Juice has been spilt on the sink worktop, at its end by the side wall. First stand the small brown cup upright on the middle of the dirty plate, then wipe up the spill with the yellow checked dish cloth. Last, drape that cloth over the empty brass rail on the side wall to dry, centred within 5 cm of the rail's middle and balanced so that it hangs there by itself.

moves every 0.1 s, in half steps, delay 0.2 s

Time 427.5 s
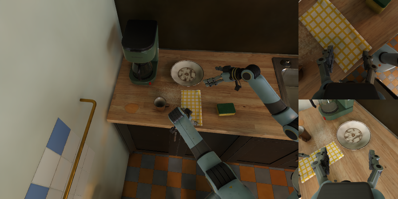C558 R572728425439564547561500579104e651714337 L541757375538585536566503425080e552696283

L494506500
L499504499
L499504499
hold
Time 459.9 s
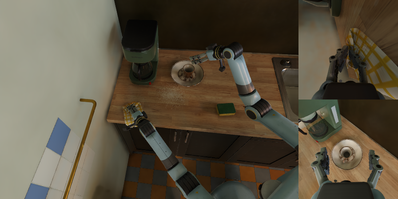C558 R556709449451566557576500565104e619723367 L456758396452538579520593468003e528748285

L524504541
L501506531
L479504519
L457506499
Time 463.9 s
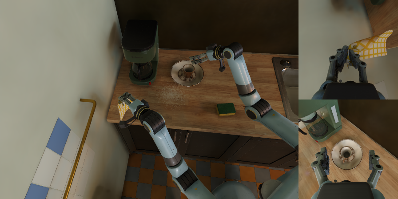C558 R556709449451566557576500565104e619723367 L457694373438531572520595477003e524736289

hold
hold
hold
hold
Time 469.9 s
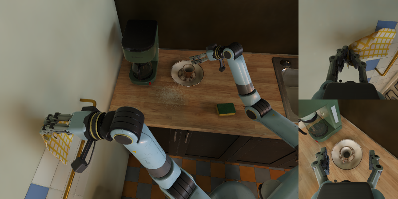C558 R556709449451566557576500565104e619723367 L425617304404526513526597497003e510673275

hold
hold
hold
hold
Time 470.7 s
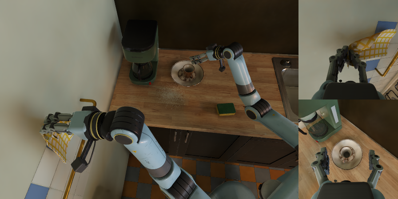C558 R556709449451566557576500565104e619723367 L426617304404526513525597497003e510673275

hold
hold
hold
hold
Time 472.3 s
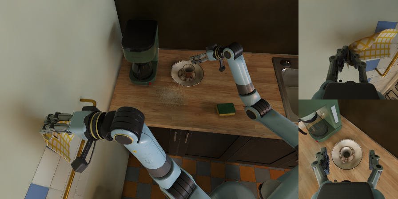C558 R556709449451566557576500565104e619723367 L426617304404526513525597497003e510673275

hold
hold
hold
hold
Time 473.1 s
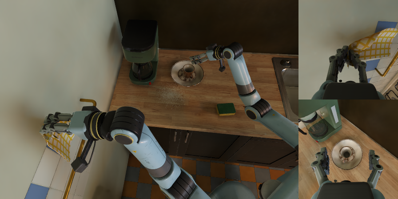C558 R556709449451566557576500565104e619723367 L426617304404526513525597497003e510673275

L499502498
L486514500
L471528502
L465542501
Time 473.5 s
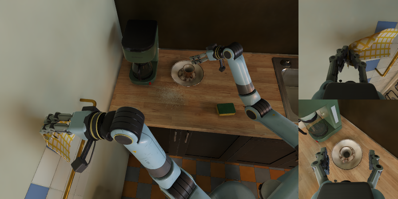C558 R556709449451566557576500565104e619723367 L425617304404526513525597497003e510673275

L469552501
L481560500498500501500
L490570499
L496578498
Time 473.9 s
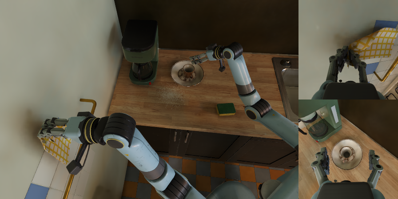C558 R556709449451566557576500565104e619723367 L419626305404526513525597497003e507679275

L499582498
L499582498
L500582500
L500584500
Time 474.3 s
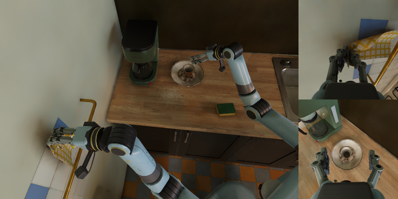C558 R556709449451566557576500565104e619723367 L418642304404525513525597496003e502696275

L500582500
L503574498502500499500
L512562497504498500500
L530542495511498498500
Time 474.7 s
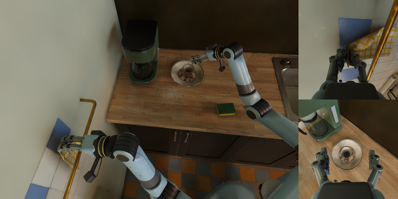C558 R556709449451566557576500565104e619723367 L418659305404525513525597496003e500713273

L545524492515496497500
L552508492519494497500
L551506493526492495500
L542508494532492494500
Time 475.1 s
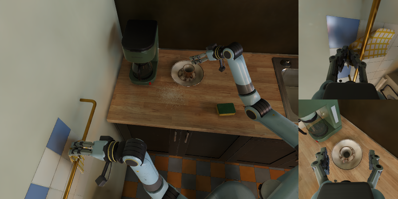C558 R556709449451566557576500565104e619723367 L424667303404525513526596504003e501724271

L532514494534490494500
L524518496537490495500
L521522499537490495500
L515524497537490495500
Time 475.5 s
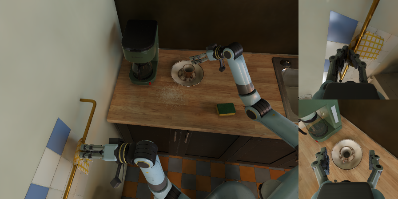C558 R556709449451566557576500565104e619723367 L432669302404526513528592526003e503728272

L512526497537490495500
L509528496539490494500
L506532498539490494500
L502532499537490495500
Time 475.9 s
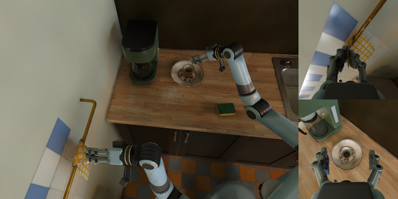C558 R556709449451566557576500565104e619723367 L435674302404525513528581551003e505734271

L497532499537490495500
L494530499537490495500
L490532499537490495500
L487532501537490495500
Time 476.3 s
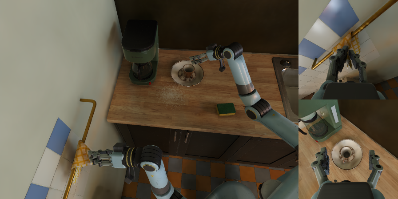C558 R556709449451566557576500565104e619723367 L435681302404526513526564572003e506739269

L485528503534492494500
L491518501524494496500
hold
hold
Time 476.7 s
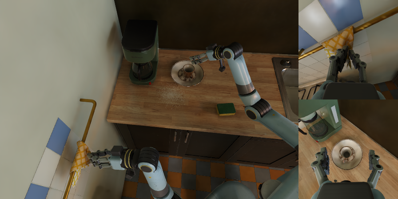C558 R556709449451566557576500565104e619723367 L432687303404526513523543587003e506744266

hold
hold
hold
hold
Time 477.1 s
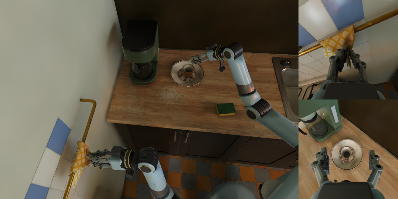C558 R556709449451566557576500565104e619723367 L432688303404526512523541588003e506744265

hold
hold
hold
hold
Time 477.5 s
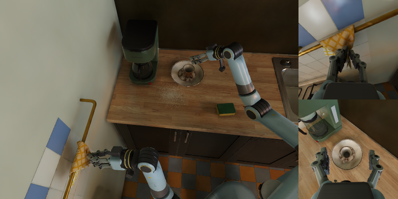C558 R556709449451566557576500565104e619723367 L432688303404526512523541588003e506744265

hold
hold
hold
hold
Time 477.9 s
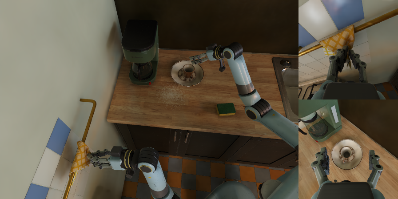C558 R556709449451566557576500565104e619723367 L432688303404526512523541588003e506744265

hold
hold
hold
hold
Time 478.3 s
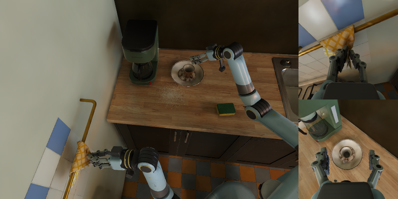C558 R556709449451566557576500565104e619723367 L432688303404526512523541588003e506744265

hold
hold
hold
hold
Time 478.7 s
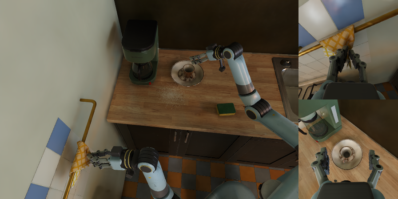C558 R556709449451566557576500565104e619723367 L432688303404526512523541588003e506744265

hold
L501498497500500500540
L499498498500500500540
L500498500500500500540
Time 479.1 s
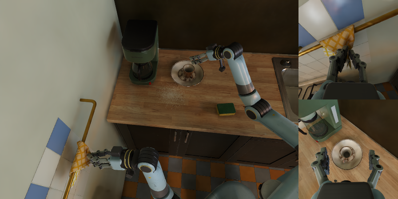C558 R556709449451566557576500565104e619723367 L432688303404526512523541588003e506744265

L502500499500500500540
L502500499500500500540
L502500499500500500531
hold
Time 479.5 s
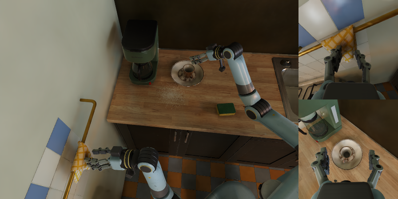C558 R556709449451566557576500565104e619723367 L432688303404526512523542588046e506744265

L502498499
hold
hold
hold
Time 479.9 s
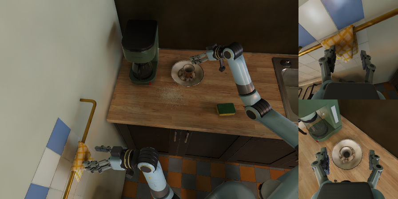C558 R556709449451566557576500565104e619723367 L432688303404526512523542588070e506744265

hold
L502498499500500500534
L504498500
L511500498
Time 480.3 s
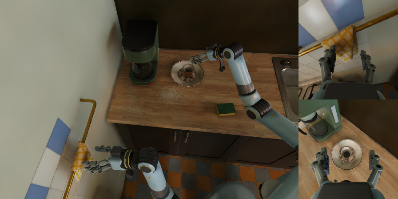C558 R556709449451566557576500565104e619723367 L432688302404526512523542588071e506744265

L526502495
L539504494
L548506493
L555506493
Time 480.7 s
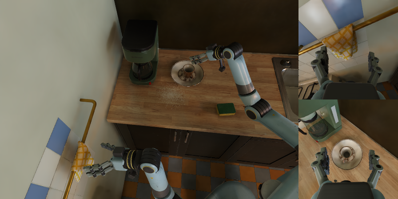C558 R556709449451566557576500565104e619723367 L435688302404526512523541588104e507745265

L566506491
L576508489
L587508487
L585506488
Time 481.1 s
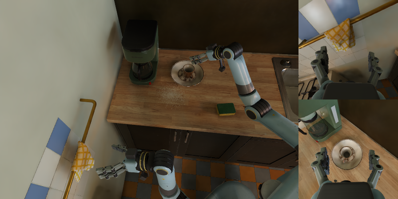C558 R556709449451566557576500565104e619723367 L447689301404526513523542588104e512749269

L554504491
hold
L501502497
hold
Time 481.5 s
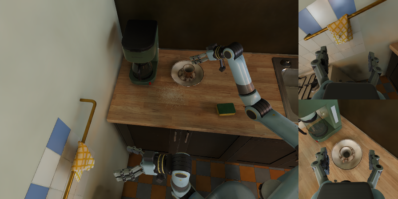C558 R556709449451566557576500565104e619723367 L461690299404525513523542588104e523754277

L503498501
hold
L500498500502500499500
hold
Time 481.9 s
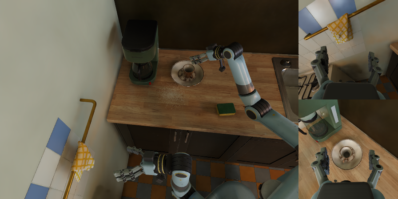C558 R556709449451566557576500565104e619723367 L460691299404526512523542588104e523754277

hold
hold
hold
hold
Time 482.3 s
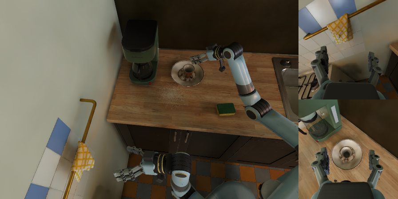C558 R556709449451566557576500565104e619723367 L460691299404526513523541588104e523754277

hold
hold
hold
hold
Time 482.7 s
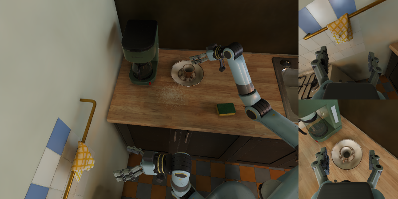C558 R556709449451566557576500565104e619723367 L460691299404526513523541588104e523754277

hold
hold
hold
hold
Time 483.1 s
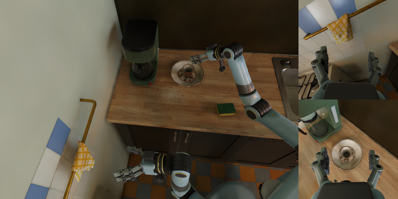C558 R556709449451566557576500565104e619723367 L460691299404526513523541588104e523754277

hold
hold
hold
hold
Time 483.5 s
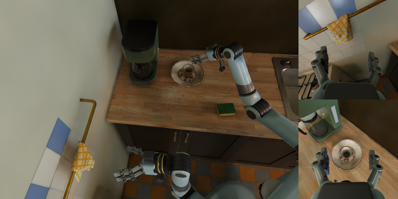C558 R556709449451566557576500565104e619723367 L460691299404526513523541588104e523754277

hold
hold
hold
hold
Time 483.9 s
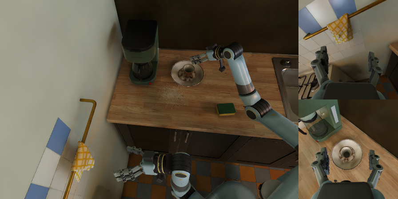C558 R556709449451566557576500565104e619723367 L460691299404526513523541588104e523754277

hold
hold
hold
hold
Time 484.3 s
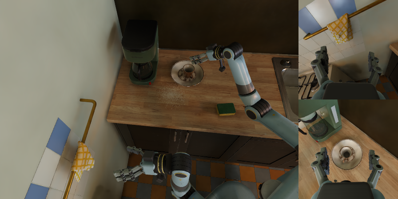C558 R556709449451566557576500565104e619723367 L460691299404526513523541588104e523754277

hold
hold
hold
hold
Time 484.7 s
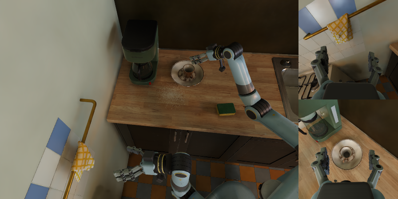C558 R556709449451566557576500565104e619723367 L460691299404526513523541588104e523754277

hold
hold
hold
hold
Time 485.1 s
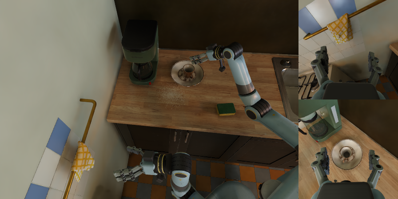C558 R556709449451566557576500565104e619723367 L460691299404526513523541588104e523754277

done
